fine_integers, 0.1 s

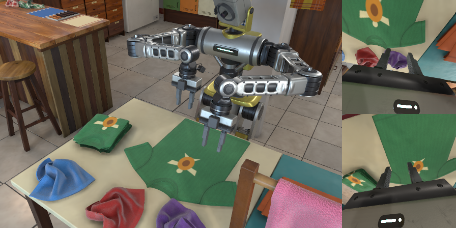R 392 -39 1019, 11 0 -99, -1 100 0, 45. L 566 174 1019, 26 0 -97, -1 100 0, 45. Base. Camera 1278 468 1659, -70 -45 -56, -55 84 1
39198,-3864,101928,-105,30329,-21,4494,56585,17375,101927,-95,28778,-6,4494,0,0,0

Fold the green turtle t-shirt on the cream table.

37262,168,100030,-99,30503,111,4494,56769,19276,99927,-98,28778,-6,4494,-16,3,-1
